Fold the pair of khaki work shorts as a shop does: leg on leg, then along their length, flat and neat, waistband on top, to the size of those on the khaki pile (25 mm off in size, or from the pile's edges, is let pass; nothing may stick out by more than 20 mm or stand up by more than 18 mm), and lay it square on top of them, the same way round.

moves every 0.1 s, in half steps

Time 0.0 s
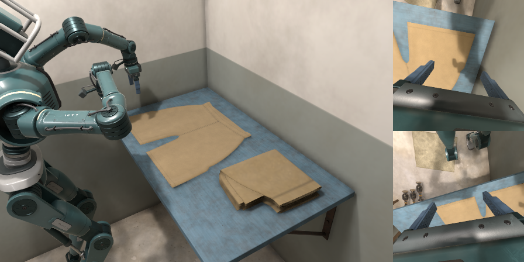C534 R409668523500600500458500591110e433624453 L413683627500600500458500591110e377591573

hold
B501499500
B504495500
B509489500
B513484500
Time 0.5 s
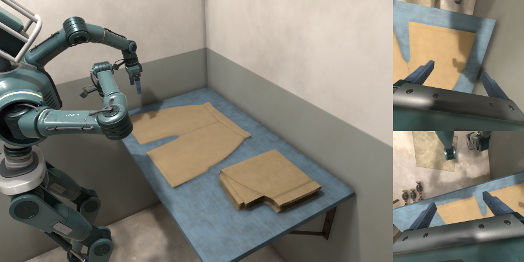C534 R411668522500600500458500591110e436624452 L415683627501600500458500591110e379591572

B517479500
B521475500
B524470500
B527467500
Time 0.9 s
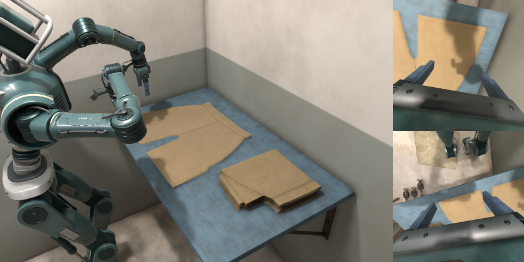C534 R423668517500600500458500591110e447624446 L427683621501600500458500591110e391591567

B529465500
B530463500
B531462500
B531462500
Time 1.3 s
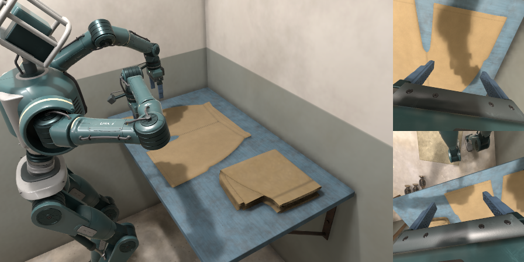C534 R441668508500600500458500591110e465624438 L445683612500600500458500591110e409591558

B531463500
B530464500
B528465500
B526468500
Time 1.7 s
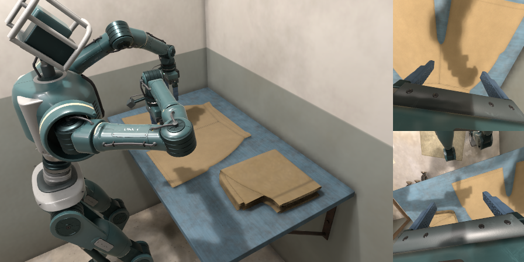C534 R459668499500600500458500591110e483624429 L463683604500600500458500591110e427591549

B523472500
B520476500
B516480500
B512485500
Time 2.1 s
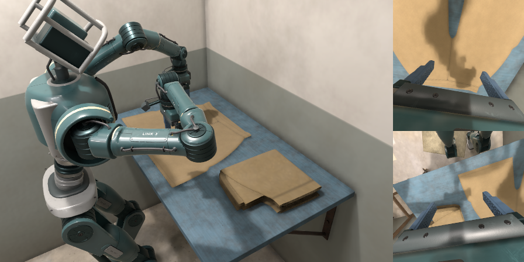C534 R471668493500600500458499591110e495624423 L475683598500600500458500591110e439591543

B508490500
hold
hold
hold
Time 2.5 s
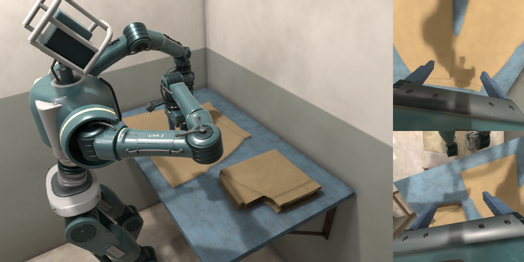C534 R474668492500600500458499591110e498624422 L478683596500600500458500591110e442591542

hold
hold
R518496499502502498500
R538490496501506494500
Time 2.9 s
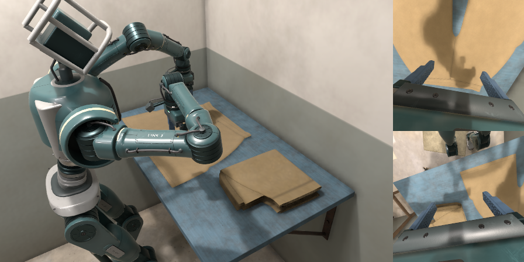C534 R475668492500600501459499591110e498624421 L478683596500600500458500591110e442591542

R558484493502510489500
R568482493504510487500
R578480494504512487500
R582478493504514485500
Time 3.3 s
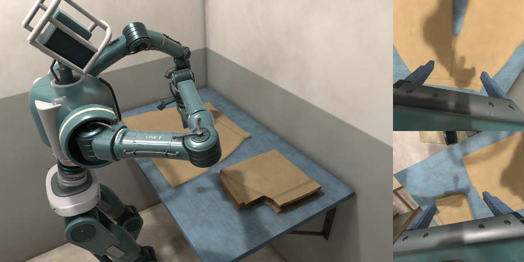C534 R489664491508600503466500594110e497623417 L478683596500600500458500591110e442591542

R586476491504514485500
R586478491506514485500
R580480492506512485500
R574480494504512485500
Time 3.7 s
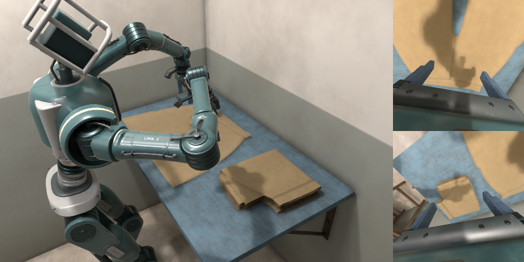C534 R506660489519598505475500597110e495622413 L478683596500600500458500591110e442591542

R560482495502510488500
R548488496503508491500
R528494498
hold
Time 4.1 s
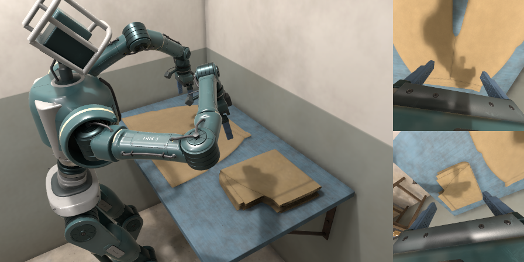C534 R516657488525597505481500598110e495622413 L478683596500600500458500591110e442591542

R500498500500500498500
hold
R502500500500500500496
R515506496500504498500
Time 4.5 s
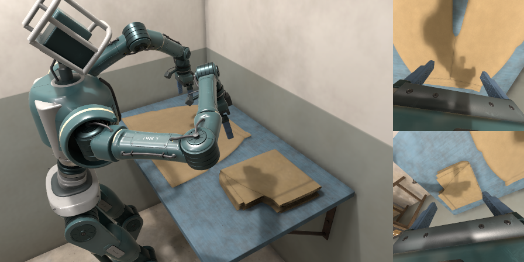C534 R516657488525597505481500598106e495621413 L478683596500600500458500591110e442591542

R531510491499510496495
R547514489497514494500
R555514487497516494493
R565516486497518492500
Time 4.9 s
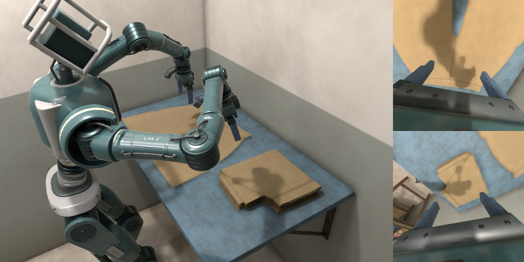C534 R525659486529596501490502599094e495622413 L478683596500600500458500591110e442591542

R570518483498520490492
R576522482498522488500e504502512
R580522481498524488492e504500514
R584520481498526488500
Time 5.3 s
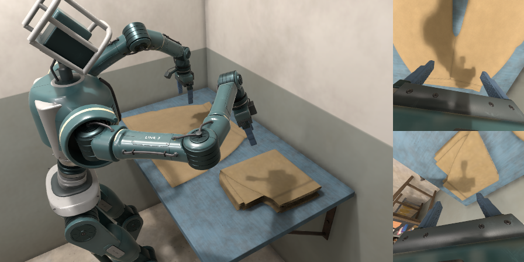C534 R540663482535594495506503600078e496623415 L478683596500600500458500591110e442591542

R584522479496526488493
R584522479496524488500
R582520481498524488493
R578518482498522490500
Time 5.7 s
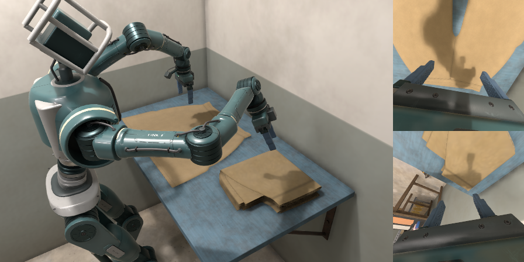C534 R558668477540591486524504597064e498625421 L478683596500600500458500591110e442591542

R572518483496522490495
R566516483496520490500
R559514487498518490496
R551512488499514492500
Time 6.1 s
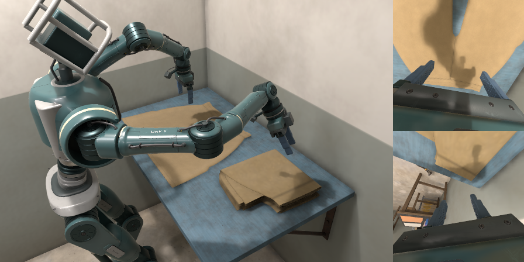C534 R572672474542588478539504592055e499626430 L478683596500600500458500591110e442591542

R539510492499512494500
R523506494
hold
hold
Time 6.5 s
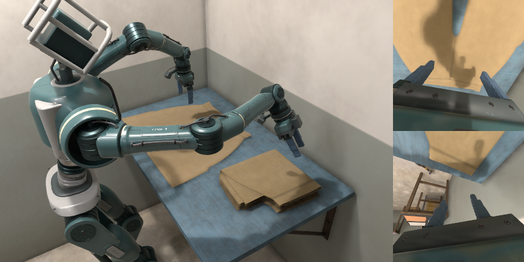C534 R578673472543587475544504590055e500627434 L478683596500600500458500591110e442591542

hold
hold
L516500510501504496495
L532500521502506489487
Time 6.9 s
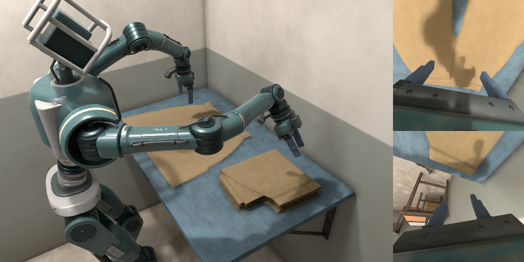C534 R577673472543587475544504590055e500627434 L479683597501600500459500591105e442592543

L547500529504510485500
L556498536505512481491
L567498540506514477500
L572498543506514477489
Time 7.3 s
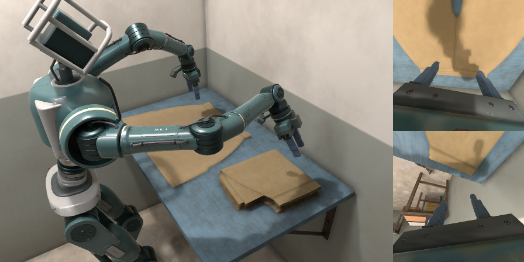C534 R577673472543587475544504590055e500627434 L490683604514599503467502594088e443594549

L576498547508516474500e508528539
L577496549508516474489e512538535
L577496549508516474500e511546533
L574496545506516475491e512554535
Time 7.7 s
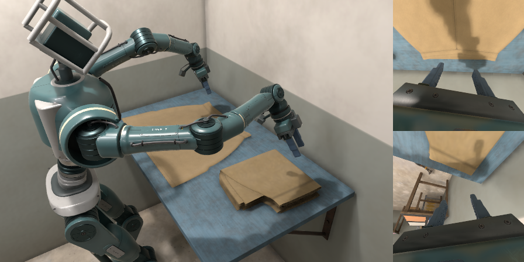C534 R577673472543587475544504590055e500627434 L506682613532595505479502598068e445602557

L567496542506514477500e509554533
L561496537507514479495e505550532
L551496530505512481500e502546528
L540498524504508485500e500538526
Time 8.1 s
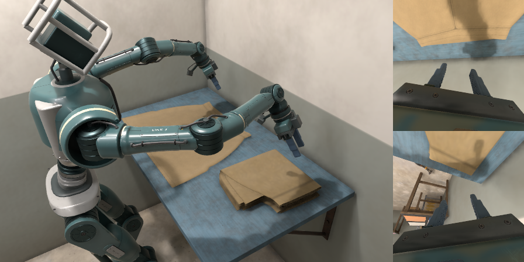C534 R577673472543587475544504590055e500627434 L519681621546589504489501599055e446613564

L524500512503504491500e501522516
hold
hold
L500498500
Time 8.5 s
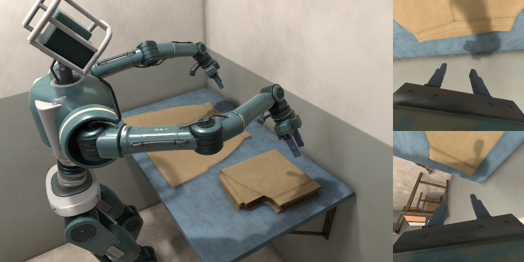C534 R577673472543587475544504590055e500627434 L522681622549587504491500600055e446616566

hold
hold
Le505512493
Le510526484
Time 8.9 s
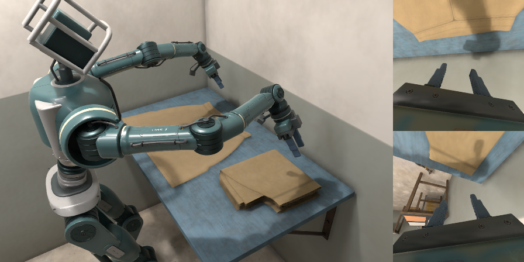C534 R577673472543587475544504590055e500627434 L522681622549587504491500600055e447616565

L500502500e511536482
Le510536486
Le506534485
Le507536491
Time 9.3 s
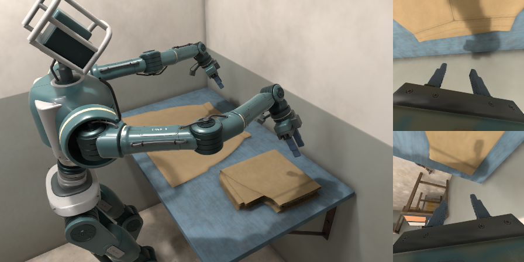C534 R577673473543587475544504590055e500627434 L522681622549587504491500600055e449623562

Le505538493
Re500502498 Le503538493
Re500502498 Le501538496
L500498502e498538500
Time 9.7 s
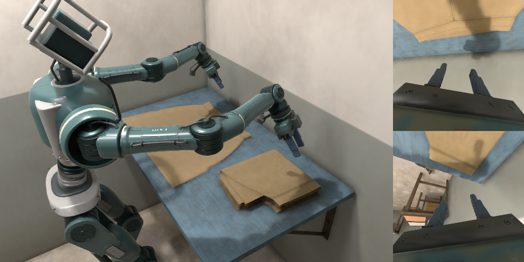C534 R577673472543587475544504590055e500627434 L522681622549587504491500600055e449631561

Le497536505
Le494536503
Le493538505
Le491538507
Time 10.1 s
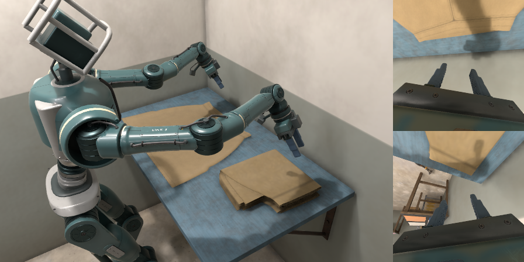C534 R577673472543587475544504590055e500627434 L522681622549587504491500600055e448639562

Le490536512
Le488536514
Le486534514
Le484532517
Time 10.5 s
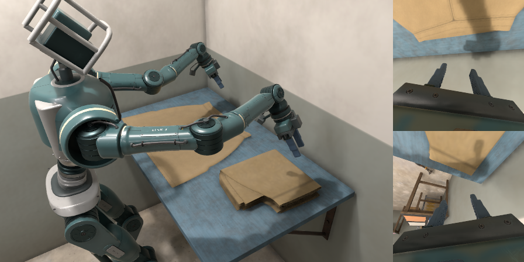C534 R577673472543587475544504590055e500627434 L522681622549587504491500600055e446646565

Le483530519
Le483526523
L502498500500500498500e481526523
L502498500e482524525
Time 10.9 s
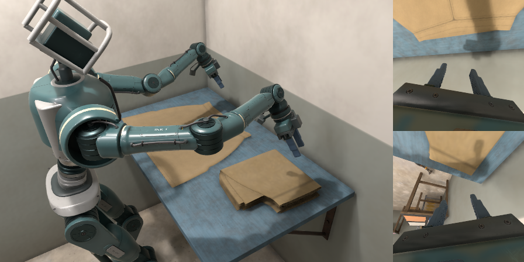C534 R577673472543587475544504590055e500627434 L522681622550587504491500600055e443652569

Le480522527
hold
L500500500
hold
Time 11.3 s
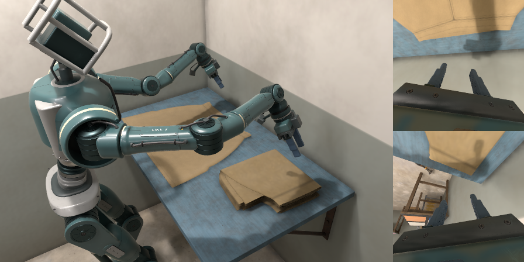C534 R577673472543587475544504590055e500627434 L522681622550587504491500600055e440655573

hold
hold
Le494504511
Le485508523
Le480510529
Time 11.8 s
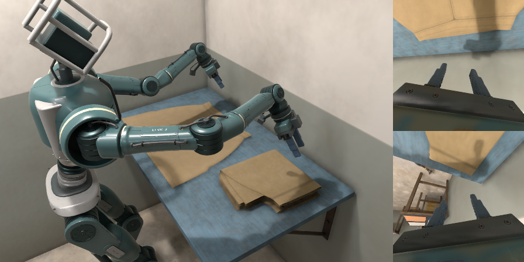C534 R577673472543587475544504590055e500627434 L522681622550587504491500600055e439655575

L500500500e479508532
Le479506532
Le479502532
L500500500500502500500e479500532
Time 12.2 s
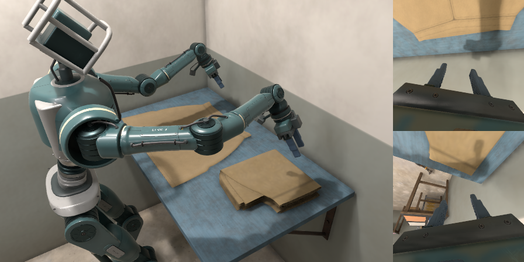C534 R577673472543587475544504590055e500627434 L522681622550587505491500600055e435657581

Le479496532
Le479494532
Le479490532
Le478488530
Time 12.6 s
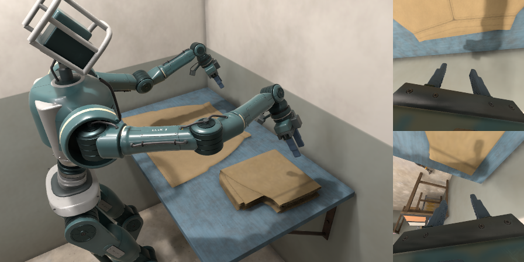C534 R577673472543587475544504590055e500627434 L522681622549587504491500600055e430655588

L502498500e480484527
Le482482525
Le482480525
L500500500e482478525
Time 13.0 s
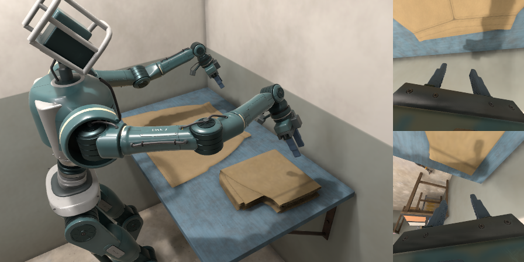C534 R577673472543587475544504590055e500627434 L523681622549587505491500600055e427652594

Le483478523
L500500498e485478521
Le487474520
Le489468520
